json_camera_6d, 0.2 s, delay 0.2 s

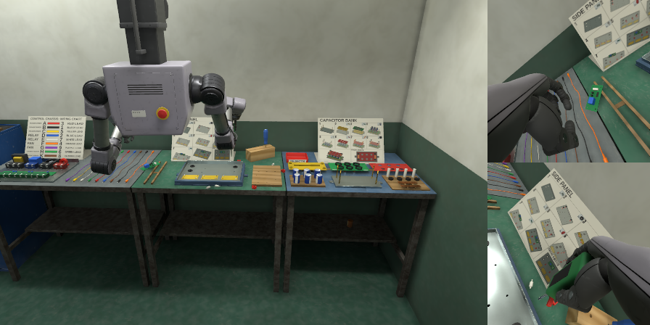R -84 -181 1899, 1 91 40, -45 -36 82, 35, tips 15 21 124, 23 71 126, 5 72 126, -13 69 121, -32 65 109. L -651 -116 1759, 1 92 40, -1 40 -92, 9, tips 15 -30 108, 22 -63 110, 5 -44 74, -11 -40 66, -27 -38 59. Base. Camera 1599, -1 -92 -40
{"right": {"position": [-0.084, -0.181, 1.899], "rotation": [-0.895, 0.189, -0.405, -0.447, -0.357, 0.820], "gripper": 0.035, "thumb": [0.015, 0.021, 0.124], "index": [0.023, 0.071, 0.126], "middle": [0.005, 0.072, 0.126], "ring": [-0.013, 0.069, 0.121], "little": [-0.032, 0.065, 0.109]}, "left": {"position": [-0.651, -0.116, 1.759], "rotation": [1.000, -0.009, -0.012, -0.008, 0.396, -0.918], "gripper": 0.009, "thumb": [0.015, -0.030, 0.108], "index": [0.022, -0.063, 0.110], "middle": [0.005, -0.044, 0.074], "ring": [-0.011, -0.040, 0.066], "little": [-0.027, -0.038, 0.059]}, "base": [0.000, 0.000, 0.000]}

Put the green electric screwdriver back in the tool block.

{"right": {"position": [-0.085, -0.182, 1.898], "rotation": [-0.895, 0.191, -0.404, -0.447, -0.356, 0.821], "gripper": 0.020, "thumb": [0.019, 0.065, 0.106], "index": [0.021, 0.045, 0.117], "middle": [0.005, 0.056, 0.120], "ring": [-0.013, 0.063, 0.119], "little": [-0.032, 0.065, 0.109]}, "left": {"position": [-0.651, -0.115, 1.759], "rotation": [1.000, -0.010, -0.013, -0.008, 0.397, -0.918], "gripper": 0.009, "thumb": [0.015, -0.029, 0.108], "index": [0.023, -0.062, 0.110], "middle": [0.005, -0.044, 0.074], "ring": [-0.011, -0.040, 0.066], "little": [-0.027, -0.037, 0.059]}, "base": [0.051, -0.039, -0.054]}
